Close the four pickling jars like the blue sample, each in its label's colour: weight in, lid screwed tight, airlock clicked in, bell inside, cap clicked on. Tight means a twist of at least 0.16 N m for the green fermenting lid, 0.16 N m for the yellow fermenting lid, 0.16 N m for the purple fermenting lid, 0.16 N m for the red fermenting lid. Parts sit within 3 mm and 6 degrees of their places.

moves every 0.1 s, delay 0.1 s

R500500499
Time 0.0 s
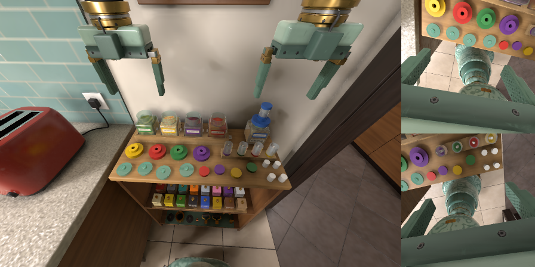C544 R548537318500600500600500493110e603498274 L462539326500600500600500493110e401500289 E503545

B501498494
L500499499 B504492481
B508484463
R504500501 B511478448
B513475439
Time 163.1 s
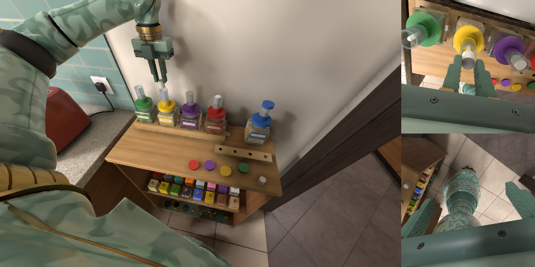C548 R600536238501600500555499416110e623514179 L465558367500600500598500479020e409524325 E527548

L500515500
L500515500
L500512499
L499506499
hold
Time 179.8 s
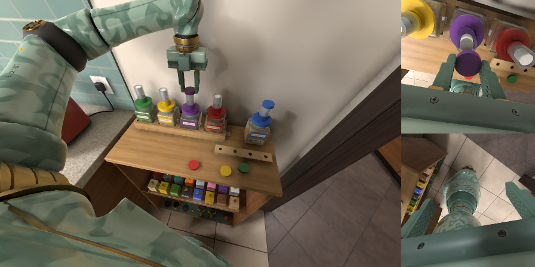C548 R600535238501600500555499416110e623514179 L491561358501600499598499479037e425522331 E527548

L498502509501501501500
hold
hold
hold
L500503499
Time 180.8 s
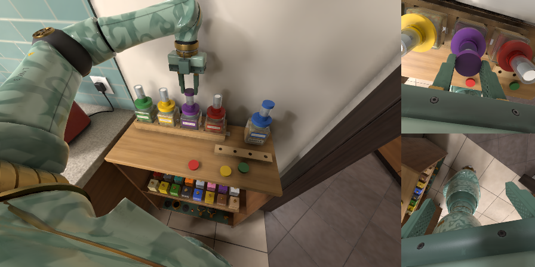C548 R600535238501600500555499416110e623514179 L491566361500600500598500479037e426525332 E527548

L500511499
L499515499
L500515499
hold
hold
L500507500
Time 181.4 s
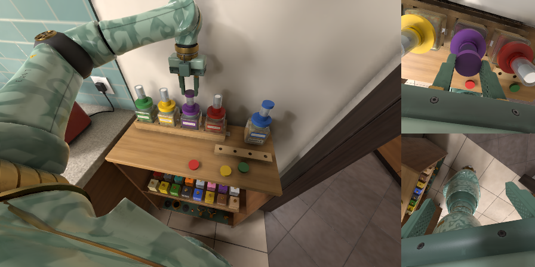C547 R600536238501600500555500416110e623514179 L491567361500600502598500479037e426526332 E527548

L500499500
L500498499
L500497499
hold
hold
L500497499500500500512
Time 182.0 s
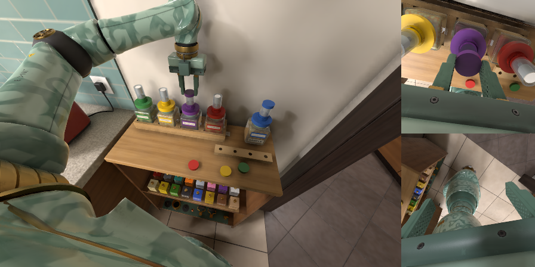C548 R600535238501600500555499416110e623513179 L491566361500600501598500479037e426525332 E527548

hold
hold
hold
L500497500
L500489500
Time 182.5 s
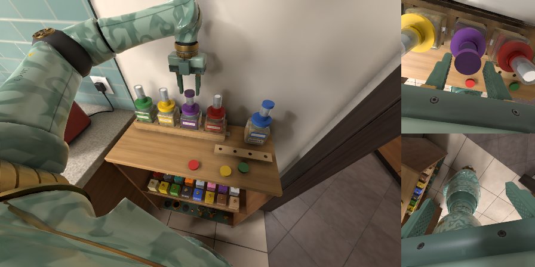C548 R600535238501600500555499416110e623514179 L491566361500600501598500479049e426524332 E527548

L503483493
L510482482
L517489470
L523502460e509498501
L526514456
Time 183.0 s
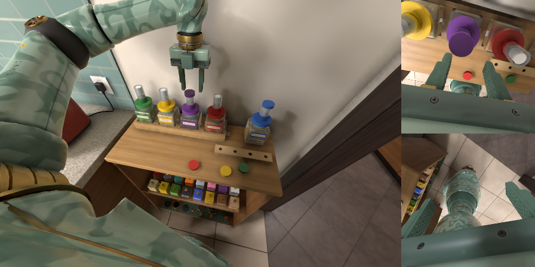C548 R600535238501600500555499416110e623514179 L495559354500600501598500479049e428519331 E527548

L526523456
L525529458
L523532460
L522534461
L521536463
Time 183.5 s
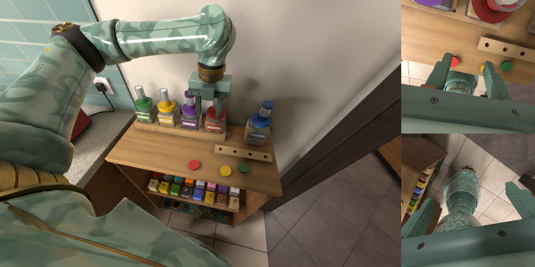C548 R600536238501600500555499416110e623514179 L509574330499600501598501479049e438525334 E527548

L521538465
L520540466e526526503
L518540468
L516538471
L513534476
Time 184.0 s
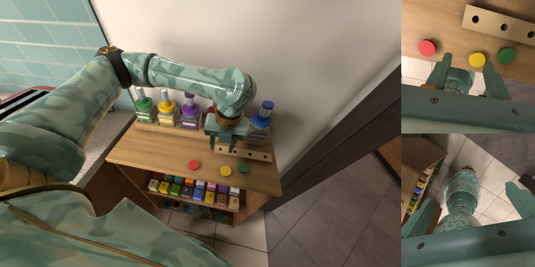C548 R600536239501600500555499416110e623514179 L519595312499600500598501479049e453537335 E527548

L510528482
L506519489
L502508495
hold
hold
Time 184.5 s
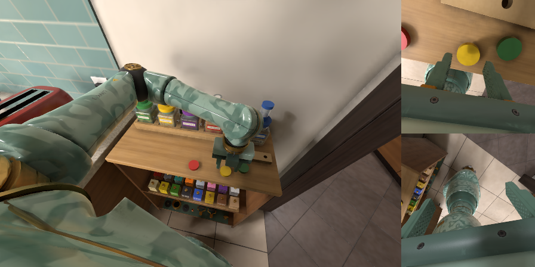C548 R600536239501600500555499416110e623514179 L523605305500600500598500479049e457542334 E527548

hold
L500509500
L500518500
L500519500
L500515500
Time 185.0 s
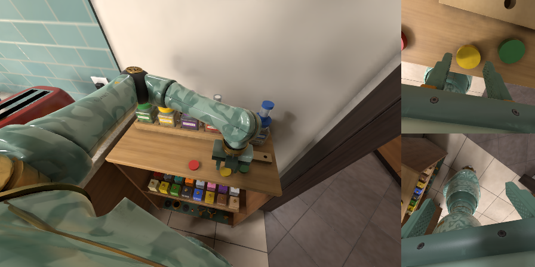C548 R600536239501600500555500416110e623514179 L523609305500600500598500479049e457545334 E527548

L499508500
hold
hold
L500500499
L500500499500500500480
hold
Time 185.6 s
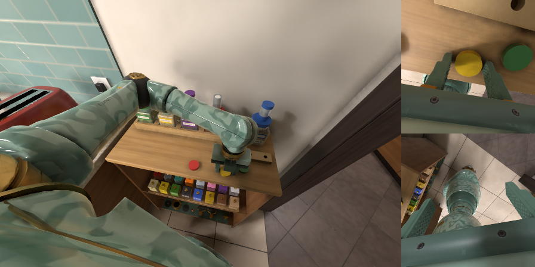C548 R600536239501600500555499416110e623514179 L523613305500600500598500479049e457548333 E527548

hold
hold
L500498500
L500492500
L499484501e497493502
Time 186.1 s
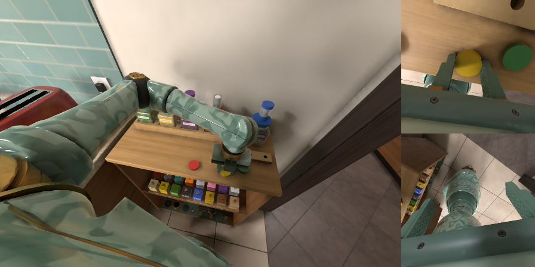C548 R600536239501600500555499416110e623514179 L523612305500600500598500479038e457547334 E527548

L495475505
L490469510
L483465517
L477465523500500500500
L473465528
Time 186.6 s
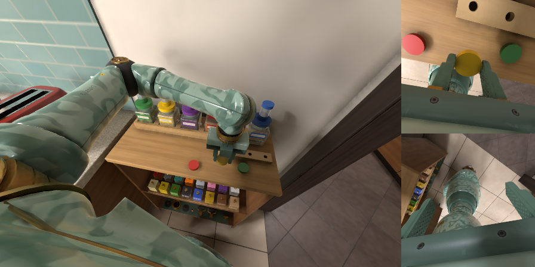C548 R600536238500600500555500416110e623514179 L516596312501600501598500479038e448536335 E527548

L471466529
L470468530
L470470531
L470472532e468491493
L469473533
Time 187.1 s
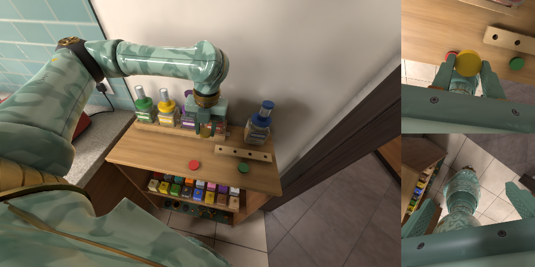C548 R600536238500600500555500416110e623514179 L503581327501600501598499479038e432529334 E527548

L468474533
L467475533
L467477534
L467479535
L466482535
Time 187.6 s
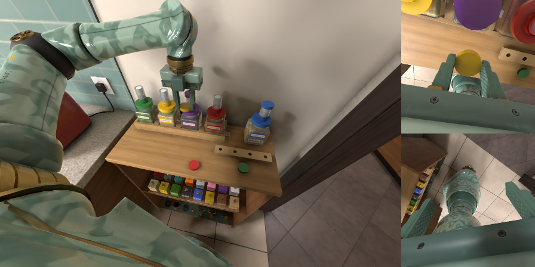C548 R600536239500600500555500416110e624514179 L486568345501600500598499479038e417525329 E527548

L465485535
L466489534
L469493532
L475498527
L481502520
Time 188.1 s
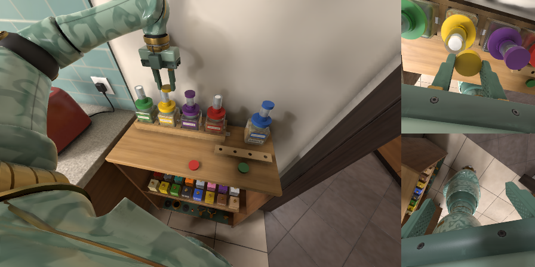C548 R600536239501600500555500416110e624514179 L468562364500600500598500479038e409525325 E527548

L489502511
hold
hold
hold
hold
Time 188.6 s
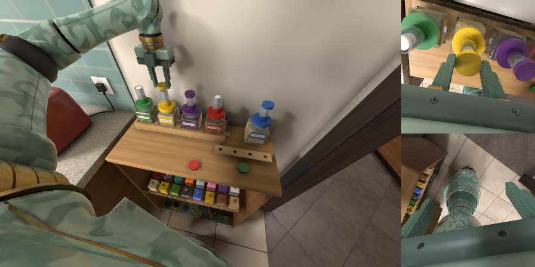C548 R600536239501600500555499416110e623514179 L465562367500600501598500479038e408526325 E527548

L500503499
L500507499
L500510499
L500510499
L500510499
L500510499
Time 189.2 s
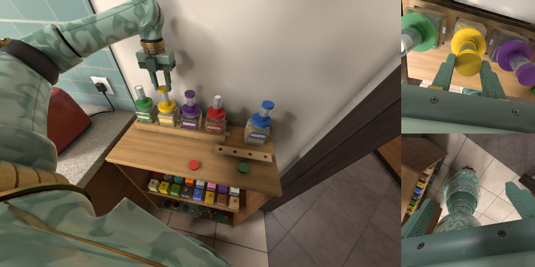C548 R600536239501600500555499416110e623514179 L465567367500600501598500479038e408528325 E527548

L500511500
L500515500
L499516500
hold
hold
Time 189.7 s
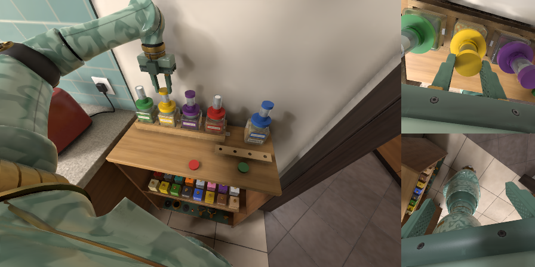C547 R600537239501600500555500416110e624514180 L465568368501600502598500479038e407529326 E527548

L500506500
L500499500
L500498500
hold
hold
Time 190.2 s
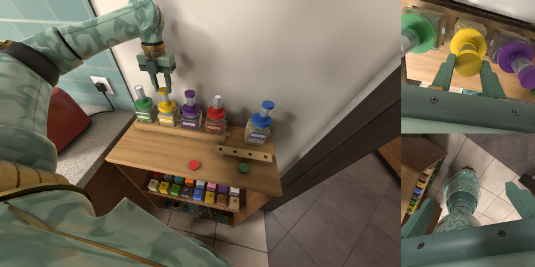C548 R600536239501600500555499416110e623514179 L465567367500600501598500479038e408528325 E527548

hold
L500497500500500500510
hold
L500499499
hold
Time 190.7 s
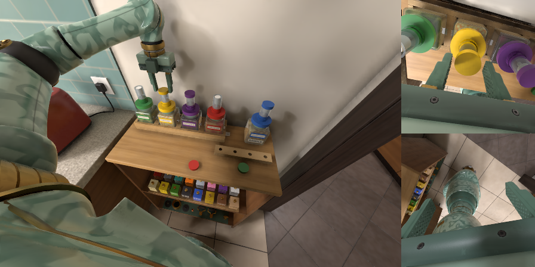C548 R600536239501600500555499416110e623514179 L465567367500600501598500479048e408528325 E527548

L500499499
L500492500
L501485498
L506482488
L512485476
L518495465
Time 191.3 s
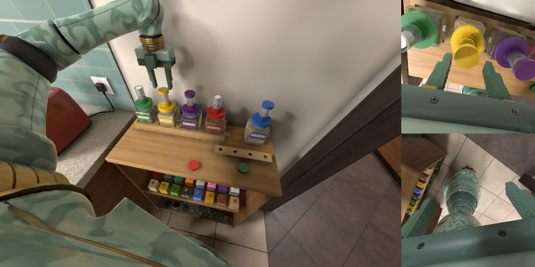C548 R600536239501600500555499416110e623514179 L467561364500600501598500479048e408524325 E527548

L522508458e499501500
L524519456e501507501
L523526457e502509503
L521530459e504510504
L520534460
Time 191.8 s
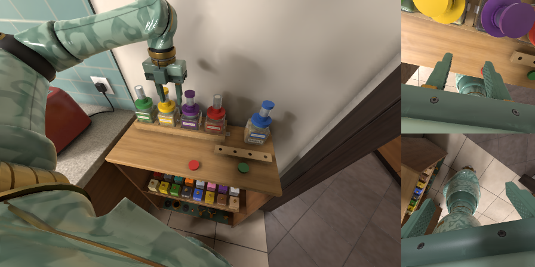C548 R600536238501600500555499416110e623514179 L478568342500600501598500479048e409527326 E527548

L520536463
L519538464
L518539466
L517539467
L515539470
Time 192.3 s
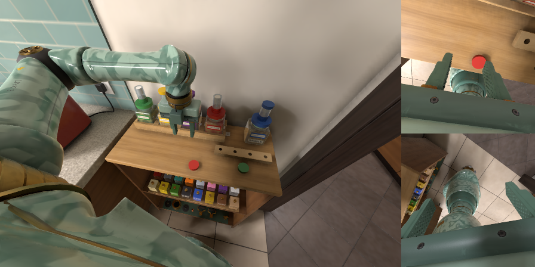C548 R600536238501600500555499416110e623514179 L487586325500600501598500479048e415532329 E527548

L514536474
L511531480
L507524486
L503514492
hold
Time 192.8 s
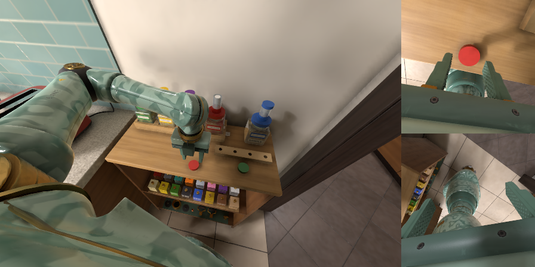C548 R600536238501600500555499416110e623514179 L494605312500600501598500479048e425543332 E527548

hold
hold
hold
L500508500
L500517500
L499519500
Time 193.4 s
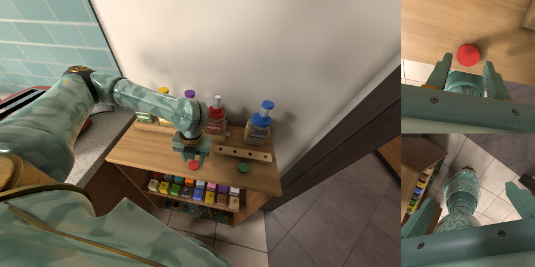C548 R600536239501600500555500416110e623514179 L494608312500600501598500479048e425545332 E527548

L499515500
L499509499
hold
hold
hold
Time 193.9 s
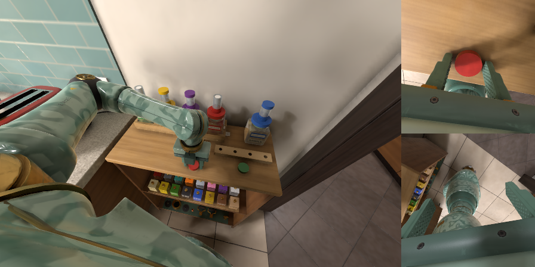C548 R600536238501600500555500416110e623514179 L494613312500600501598500479048e425548332 E527548

L500499500500500500480
hold
hold
hold
L500496500
L500488500
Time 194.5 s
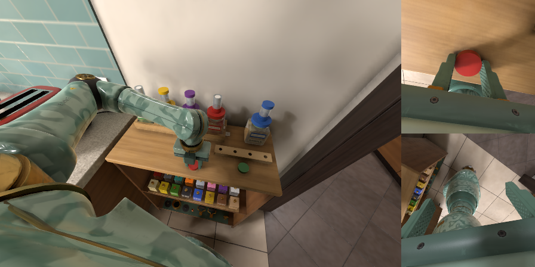C548 R600536238501600500555499416110e623514179 L494613312500600501598500479038e425547332 E527548

L501479501
L502471503e501486501
L505465507e502481502
L508459513
L511456518
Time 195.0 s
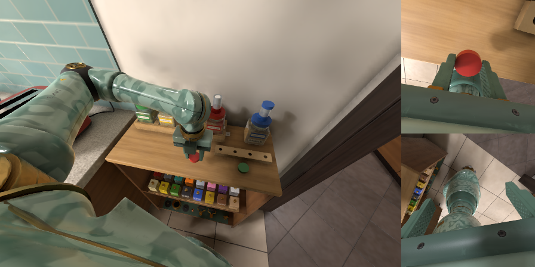C548 R600536238501600500555499416110e624514179 L496597315500600501598500479038e426538333 E527548

L512457520
L514459522
L515460525
L516462528
L516465531
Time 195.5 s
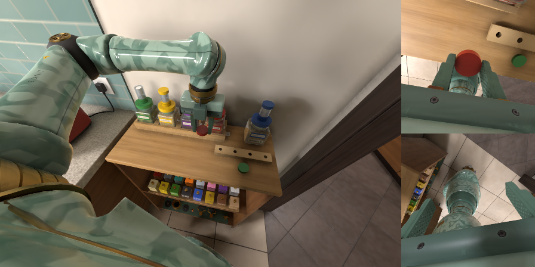C548 R600536239501600500555499416110e623514179 L503577326500600500598500479038e430527333 E527548

L517468534
L517473536e521491501
L517479538
L517487538
L515494535
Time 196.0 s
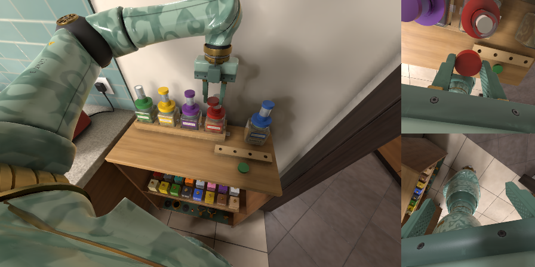C548 R600536238501600500555499416110e623514179 L512562345500600500598500479038e440519333 E527548

L511501529
L506503520
L502502509
hold
hold
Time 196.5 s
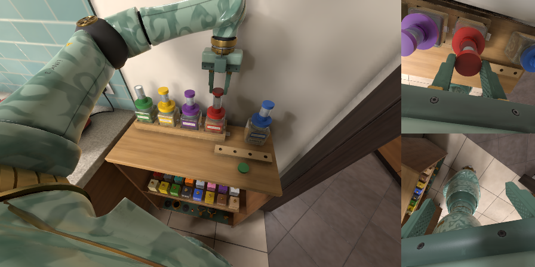C548 R600536238501600500555499416110e623514179 L516562355500600500598500479038e448520333 E527548

hold
hold
L500503499
L500507499
L500509500
L500510500
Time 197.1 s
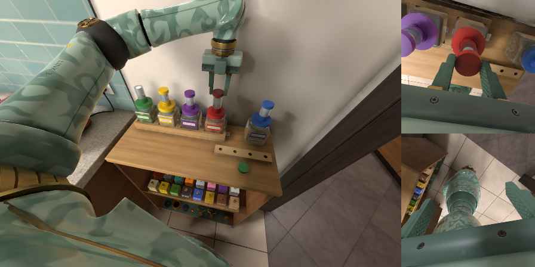C548 R600536238501600500555499416110e623514179 L516564355500600501598500479038e448522334 E527548

L500510499
L500510499
L499511500
L499515500
L499516500
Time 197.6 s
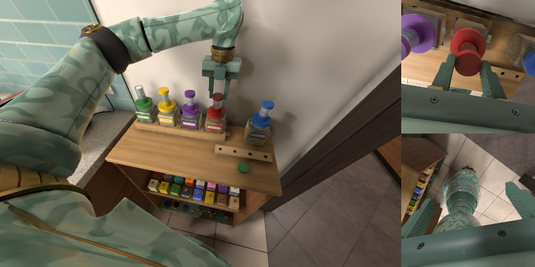C547 R600536239501600500555500416110e624514179 L516567356501600501598500479038e448524334 E527548

hold
hold
L500507500
L500499500
L500498500
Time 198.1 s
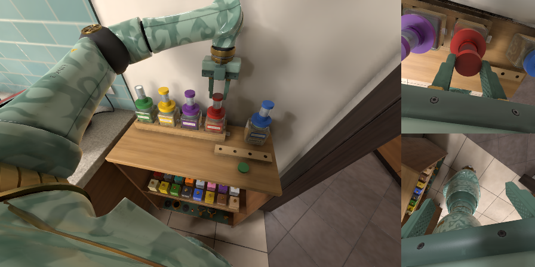C548 R600536238500600500555499416110e623514179 L516567355500600501598500479038e448523334 E527548

hold
hold
hold
L500498499500500500510
hold
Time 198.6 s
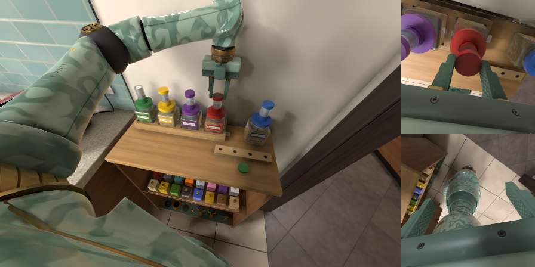C548 R600536238501600500555499416110e623514179 L516567355500600501598500479041e448523334 E527548

hold
hold
L499498500
L499492500
L500485498
L505482489
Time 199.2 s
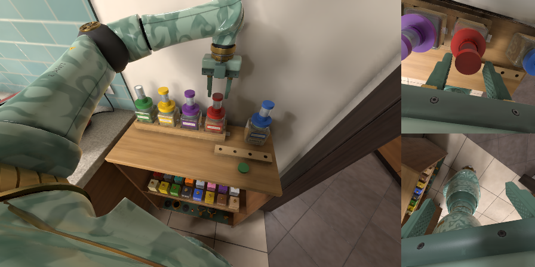C548 R600536238501600500555499416110e623514179 L516564355500600500598500479048e448521333 E527548

L511484479
L516497469e510497499
L519510462
L520521461
L519526463
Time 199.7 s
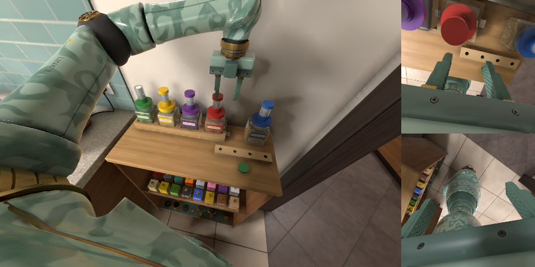C548 R600536238501600500555499416110e623514179 L523563341500600501598500479048e453519333 E527548

L517531465
L516534467
L516536469
L515537471
L514538472e517525499
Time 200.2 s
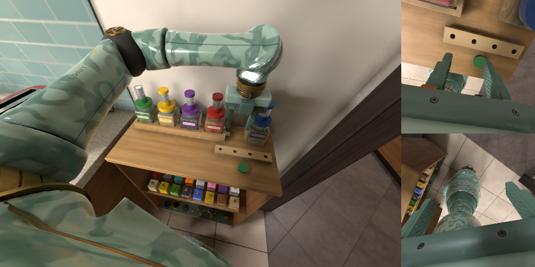C548 R600536238501600500555499416110e623514179 L532580323500600501598500479048e462527333 E527548

L513538473
L512537476
L510535479
L508529484
L505523488
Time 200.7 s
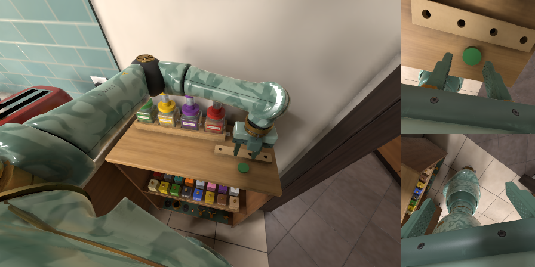C548 R600536238501600500555499416110e623514179 L539600311500600501598500479048e470540331 E527548

L503513494
L501504498
hold
hold
L499508500
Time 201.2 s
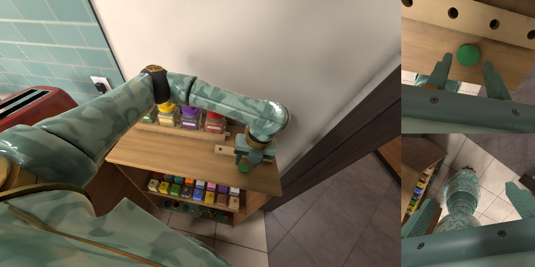C548 R600536238501600500555499416110e623514179 L540605308500600500598500479048e472542330 E527548

L499517500
L499519500
L500515500
L500508500
L500503499
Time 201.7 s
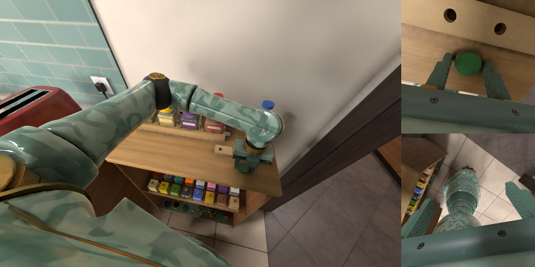C548 R600536238501600500555499416110e623514179 L540613309500600500598500479048e472547330 E527548

hold
hold
L499499500500500500480
hold
hold
hold
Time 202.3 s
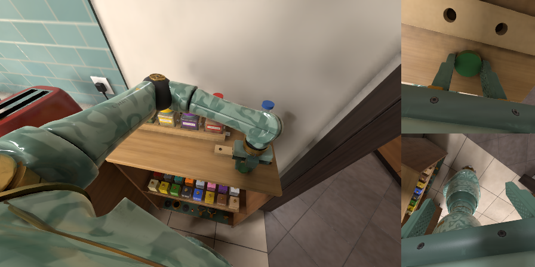C548 R600536238501600500555499416110e623514179 L540613309500600500598500479038e472547330 E527548

L500499500
L500492500
L499484500e498493501
L493476502
L485472506
L474469512
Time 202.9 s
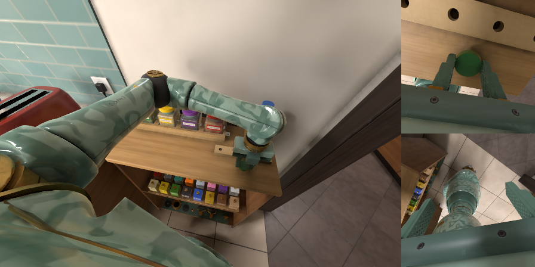C548 R600536239501600500555500416110e623514179 L539607309500600501598500479038e470544331 E527548

L466469516
L461470518
L460472519
L459474520e456486502
L459475520e457488499
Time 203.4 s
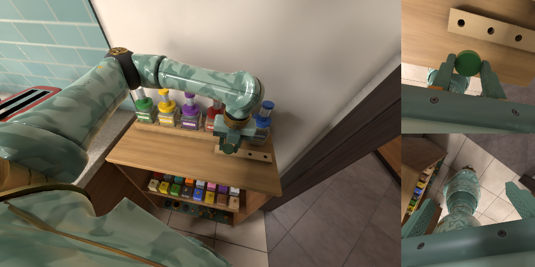C548 R600536239500600500555500416110e624514179 L522592318501600501598499479038e451533335 E527548

L458476521e456488496
L458477522e456491494
L457478522
L457479523
L458479524
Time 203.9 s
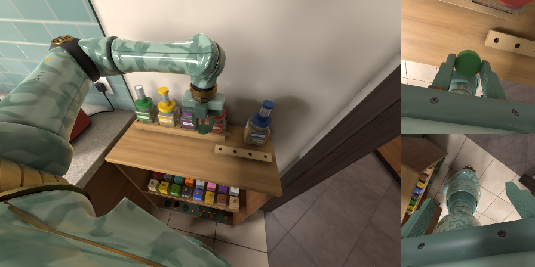C548 R600536238500600500555500416110e623514179 L498577330501600501598499479038e423526331 E527548

L458481524
L457482525
L457483526
L457484527
L457485528
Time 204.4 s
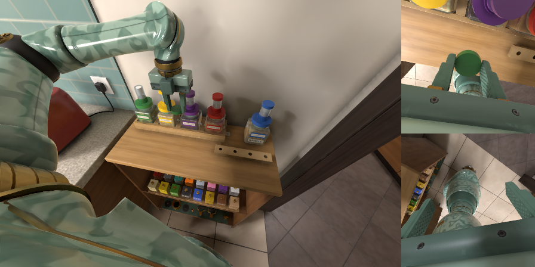C548 R600536238500600500555500416110e623514179 L476568343501600500598499479038e405526323 E527548

L458487529
L458489529
L458491530
L459493531
L462496531
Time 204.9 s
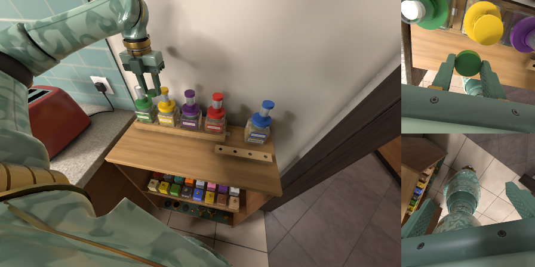C548 R600536238500600500555500416110e623514179 L454562359501600500598499479038e397527318 E527548

L466499530
L472501526
L479502520
L489502511
hold
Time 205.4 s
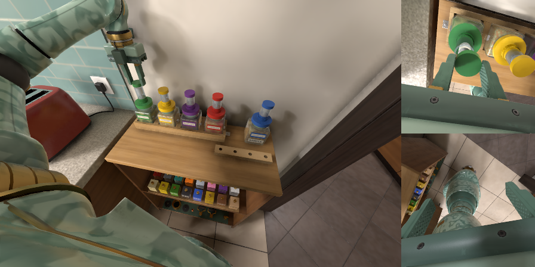C548 R600536238501600500555500416110e623514179 L439562372500600500598500479038e397528318 E527548

L500500500
hold
hold
L500503500
L500506500
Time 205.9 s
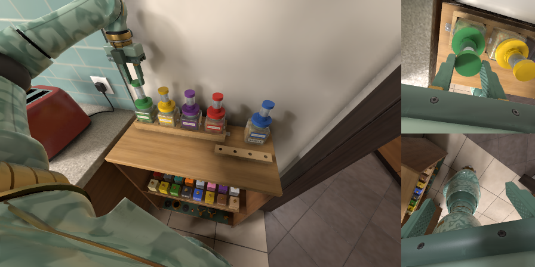C548 R600536238501600500555499416110e623514179 L439562373500600501598500479038e397528318 E527548

L500509500
L500510499
L500510499
L500510499
L500511500
